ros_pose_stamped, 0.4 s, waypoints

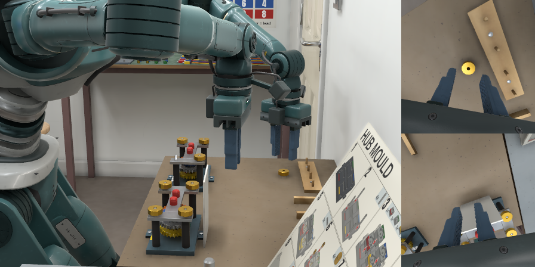R 370 -224 151, 0 0 -100, -29 -96 0, 21. L 530 87 57, 0 0 -100, 66 -75 0, 38. Base. Camera 248 -1188 485, 6 96 -28, 100 -7 -1
right_pose: {position: {x: 0.3699, y: -0.2235, z: 0.1506}, orientation: {x: 0.989, y: -0.149, z: 0.001, w: 0.002}}
right_gripper: {position: 0.0209}
left_pose: {position: {x: 0.5302, y: 0.0870, z: 0.0568}, orientation: {x: 0.935, y: 0.356, z: 0.001, w: 0.001}}
left_gripper: {position: 0.0382}
base: {forward: 0.0000, left: 0.0000, turn_left: 0.000}

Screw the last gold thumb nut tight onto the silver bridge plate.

right_pose: {position: {x: 0.3699, y: -0.2238, z: 0.1504}, orientation: {x: 0.989, y: -0.149, z: 0.001, w: 0.001}}
left_pose: {position: {x: 0.5295, y: 0.0866, z: 0.0142}, orientation: {x: 0.935, y: 0.356, z: 0.001, w: 0.000}}
base: {forward: -0.0001, left: 0.0001, turn_left: 0.000}
